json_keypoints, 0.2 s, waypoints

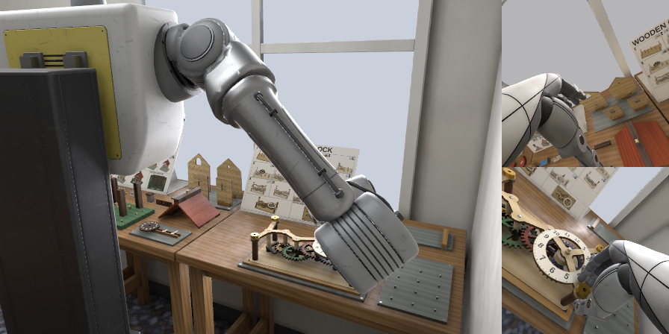R 355 -471 95, -1 -1 -100, 99 -11 -1, 29, tips 15 28 135, 26 73 136, 7 73 136, -11 44 71. L 648 202 370, 0 0 -100, -100 0 0, 104, tips 9 10 133, 25 -112 135, 6 -113 135, -11 -113 131. Base. Camera -565 -525 607, 90 32 -29, 33 -94 -2
{"right": {"points": [355.8, -470.3, 215.2, 330.0, -468.8, 95.5, 379.1, -474.1, 95.0], "thumb": [14.7, 27.6, 134.6], "index": [26.1, 73.1, 135.6], "middle": [7.0, 73.1, 135.7], "ring": [-10.6, 43.5, 71.4]}, "left": {"points": [648.6, 201.6, 490.0, 586.5, 201.6, 370.1, 710.2, 201.7, 369.9], "thumb": [8.8, 9.9, 133.1], "index": [24.9, -112.5, 134.8], "middle": [6.5, -112.5, 135.3], "ring": [-11.4, -113.2, 131.3]}, "base": [0.0, 0.0, 0.000]}

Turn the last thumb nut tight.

{"right": {"points": [355.7, -474.9, 216.1, 332.2, -482.5, 96.1, 378.8, -465.7, 96.1], "thumb": [15.1, 27.6, 134.6], "ring": [-10.6, 43.6, 71.5]}, "left": {"points": [649.1, 200.9, 489.9, 587.1, 200.8, 370.0, 710.8, 201.0, 369.8]}, "base": [0.0, -0.1, 0.000]}
